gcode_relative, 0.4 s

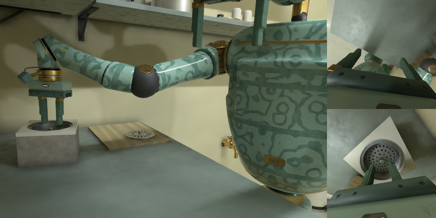R 543 -534 936, 0 -1 -100, 56 -83 1, 38. L 434 -35 1164, 0 0 -100, 0 -100 0, 110. Camera 852 192 1116, -73 -65 -18, -67 74 4

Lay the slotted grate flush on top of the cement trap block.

T1 G91 G1 X-79.1 Y8.1 Z14.5 A-0.1 B0.0 C-3.2 S37.6
